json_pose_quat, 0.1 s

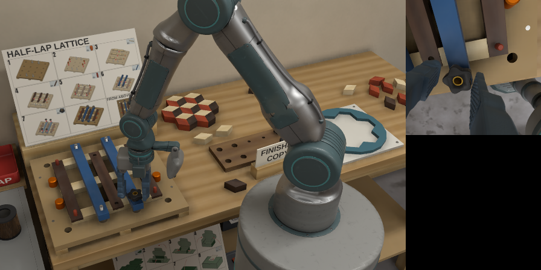R 328 314 98, 0 0 -100, -46 -89 0, 47. Base. Camera -655 604 1077, 72 -34 -60, -41 -91 2
{"arm": {"position": [0.328, 0.314, 0.098], "rotation": [0.002, -0.972, 0.236, -0.001], "gripper": 0.047}, "base": [0.000, 0.000, 0.000]}

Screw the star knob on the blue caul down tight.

{"arm": {"position": [0.338, 0.313, 0.097], "rotation": [0.001, -1.000, -0.006, -0.004]}}
